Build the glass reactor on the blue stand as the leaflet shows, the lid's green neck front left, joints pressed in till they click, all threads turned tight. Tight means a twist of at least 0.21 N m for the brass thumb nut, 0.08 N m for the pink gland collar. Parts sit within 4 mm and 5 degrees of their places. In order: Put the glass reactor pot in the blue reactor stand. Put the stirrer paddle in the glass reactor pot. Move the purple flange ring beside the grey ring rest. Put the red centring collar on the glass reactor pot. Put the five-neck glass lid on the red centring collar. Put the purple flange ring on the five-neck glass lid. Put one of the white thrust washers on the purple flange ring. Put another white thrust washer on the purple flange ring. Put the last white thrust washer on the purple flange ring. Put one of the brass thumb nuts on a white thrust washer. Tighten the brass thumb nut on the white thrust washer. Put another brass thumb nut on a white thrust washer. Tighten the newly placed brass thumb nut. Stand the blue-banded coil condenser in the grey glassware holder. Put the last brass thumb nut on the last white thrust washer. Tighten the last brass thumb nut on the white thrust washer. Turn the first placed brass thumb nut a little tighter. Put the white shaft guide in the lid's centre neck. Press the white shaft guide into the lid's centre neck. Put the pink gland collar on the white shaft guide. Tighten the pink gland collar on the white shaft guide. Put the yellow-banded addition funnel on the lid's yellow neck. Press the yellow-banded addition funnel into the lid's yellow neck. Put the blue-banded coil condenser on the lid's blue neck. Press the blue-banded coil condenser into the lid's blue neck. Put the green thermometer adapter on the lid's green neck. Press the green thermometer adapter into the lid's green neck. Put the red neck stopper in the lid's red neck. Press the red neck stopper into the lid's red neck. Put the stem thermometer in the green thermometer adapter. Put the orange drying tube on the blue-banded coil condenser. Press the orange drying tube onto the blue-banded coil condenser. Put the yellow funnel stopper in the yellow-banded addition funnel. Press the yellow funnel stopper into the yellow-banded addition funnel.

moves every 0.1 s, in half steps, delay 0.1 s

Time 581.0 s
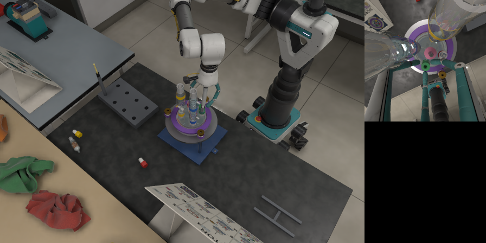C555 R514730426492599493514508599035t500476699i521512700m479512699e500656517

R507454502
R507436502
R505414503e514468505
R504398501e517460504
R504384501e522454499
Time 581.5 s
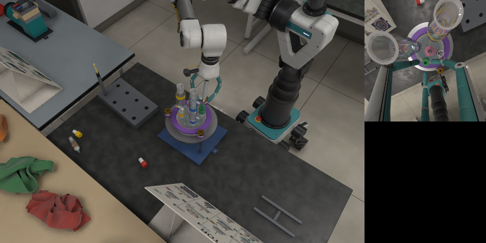C555 R515717426492599493514508599036t500476699i521512700m479512699e502651518

R504376499e524454498
R504370499e528452495
R504364499
R504366499
R504376501500500500500
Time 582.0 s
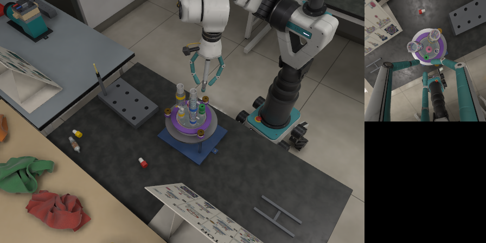C555 R515692426492599493514508599036t500476699i521512700m479512699e508641517

R504404501
R502432500
R504460499
hold
hold
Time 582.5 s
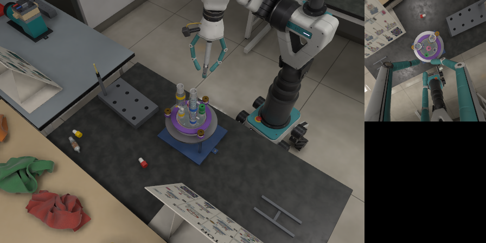C555 R515679426493599493514508599036t500476699i521512700m479512699e512636515

hold
hold
hold
B506495500
B517485500
R496500501 B528474500
